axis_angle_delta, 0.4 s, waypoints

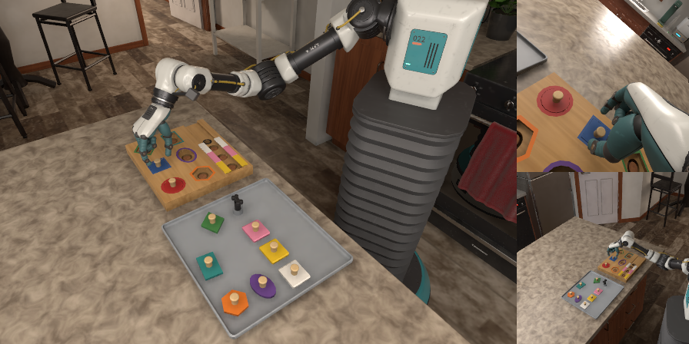R 559 -532 69, 7 10 -99, 97 -22 4, 29, tips 15 16 124, 15 77 126, 6 44 69, -10 40 62, -22 40 55. Base. Camera 1086 105 662, -66 -40 -64, -51 86 -1

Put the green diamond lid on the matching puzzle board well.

position: 5.0 15.1 0.7; rotation: -0.43 0.34 -0.84 7.7; gripper: 2.9; thumb: 0.0 0.0 0.0; index: 0.0 0.0 0.0; middle: 0.0 0.0 0.5; ring: 0.0 0.0 0.4; little: 0.1 -0.1 0.5
base: 0.0 0.0 0.0
